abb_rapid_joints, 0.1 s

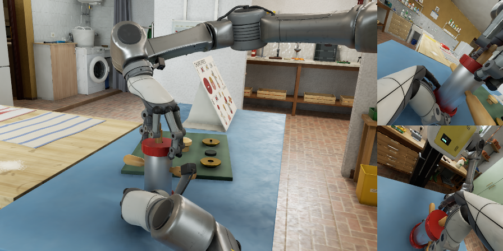R joints 79 48 -85 72 -50 86 69, 587 -140 143, 1 2 -100, -80 60 0, 85, tips 10 0 134, 26 101 135, 7 102 135, -11 43 71. L joints 30 24 -61 97 1 -24 117, 591 -122 26, -3 -92 -39, -100 1 4, 45, tips 12 -8 134, 17 -90 136, 7 -48 67, -11 -47 60. Torso joints 780. Base. Camera 394 512 381, 19 -94 -27, -98 -21 4
T_ROB_R: MoveAbsJ [78.8,48.2,-84.7,71.7,-49.8,86.0,69.0], vmax, fine, tool0;
T_ROB_R: g_MoveTo 84.9;
T_ROB_R: Set_thumb [10.4,0.3,133.7];
T_ROB_R: Set_index [26.1,101.2,135.4];
T_ROB_R: Set_middle [6.7,101.6,135.2];
T_ROB_R: Set_ring [-10.6,43.3,70.9];
T_ROB_L: MoveAbsJ [30.2,23.6,-61.4,97.2,0.8,-23.8,116.7], vmax, fine, tool0;
T_ROB_L: g_MoveTo 45.0;
T_ROB_L: Set_thumb [11.6,-8.0,133.9];
T_ROB_L: Set_index [16.5,-90.0,135.7];
T_ROB_L: Set_middle [6.7,-48.4,67.4];
T_ROB_L: Set_ring [-10.9,-47.0,60.1];
Set_torso [779.8];
Set_base [0.0,0.0,0.0];

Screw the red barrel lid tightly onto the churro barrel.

T_ROB_R: MoveAbsJ [82.4,41.4,-87.1,65.1,-55.3,100.0,48.1], vmax, fine, tool0;
T_ROB_R: g_MoveTo 85.0;
T_ROB_R: Set_thumb [10.7,-0.3,133.7];
T_ROB_R: Set_index [26.1,101.1,135.5];
T_ROB_R: Set_middle [6.7,102.2,135.2];
T_ROB_R: Set_ring [-10.6,43.2,70.9];
T_ROB_L: MoveAbsJ [30.2,23.7,-61.4,97.2,0.9,-23.8,116.7], vmax, fine, tool0;
T_ROB_L: g_MoveTo 30.1;
T_ROB_L: Set_thumb [14.6,-32.1,131.9];
T_ROB_L: Set_index [17.6,-68.2,132.6];
T_ROB_L: Set_middle [6.7,-48.3,67.7];
T_ROB_L: Set_ring [-10.9,-46.4,60.2];
Set_base [0.1,0.0,0.0];
